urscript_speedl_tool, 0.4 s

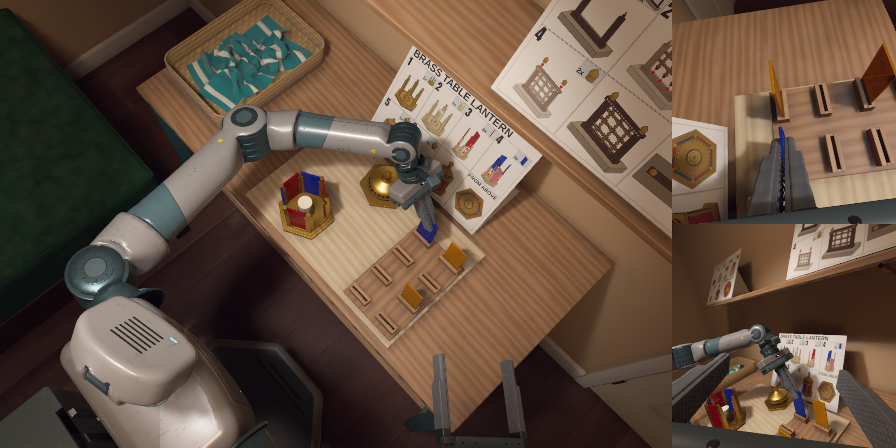R 241 969 119, 0 7 100, 93 36 -2, 128. L 230 1236 487, 33 87 -37, -74 -1 -67, 3. Base. Camera 2166, 0 93 37, 100 0 0

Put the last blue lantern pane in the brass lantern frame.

speedl(in_tool([0.000, 0.001, 0.000, 0.00, 0.00, 0.00]), a=5) # right
rq_move(0) # right
speedl(in_tool([-0.019, 0.058, -0.109, 0.22, -0.04, -0.40]), a=5) # left
rq_move(255) # left
set_base([0.000, 0.000, 0.000])
